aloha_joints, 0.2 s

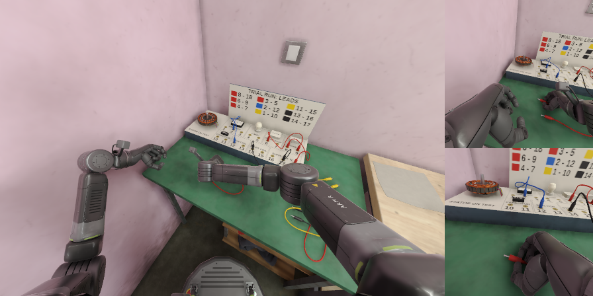R joints 62 2 -95 71 17 -75 140, 555 68 846, 35 37 -86, 73 -69 0, 1, tips 18 34 106, 19 57 108, 6 43 74, -10 40 65, -21 39 59. L joints 13 24 10 111 57 -82 24, 463 234 988, 2 -67 -74, -100 -4 0, 11, tips 17 -28 106, 18 -66 108, 6 -43 74, -10 -40 66, -21 -39 60. Torso joints 366. Base. Head 0 45. Camera 74 2 1460, 70 0 -71, 0 -100 0
[0.232, 0.415, 0.179, 1.933, 0.997, -1.423, 0.425, 0.12, 0.017, -0.028, 0.106, 0.018, -0.066, 0.108, 0.006, -0.043, 0.074, -0.010, -0.040, 0.066, -0.021, -0.039, 0.060, 1.085, 0.037, -1.662, 1.232, 0.291, -1.306, 2.440, 0.01, 0.018, 0.034, 0.106, 0.019, 0.057, 0.108, 0.006, 0.043, 0.074, -0.010, 0.040, 0.065, -0.021, 0.039, 0.059, 0.366, 0.000, 0.000, 0.000, -0.001, 0.784]

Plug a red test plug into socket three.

[0.233, 0.415, 0.179, 1.932, 0.997, -1.423, 0.425, 0.12, 0.017, -0.028, 0.107, 0.017, -0.066, 0.108, 0.006, -0.043, 0.074, -0.010, -0.040, 0.066, -0.021, -0.038, 0.060, 1.081, 0.035, -1.664, 1.227, 0.290, -1.303, 2.442, 0.00, 0.018, 0.044, 0.101, 0.020, 0.048, 0.103, 0.006, 0.043, 0.071, -0.010, 0.040, 0.063, -0.020, 0.039, 0.057, 0.365, 0.000, 0.000, 0.000, -0.002, 0.784]
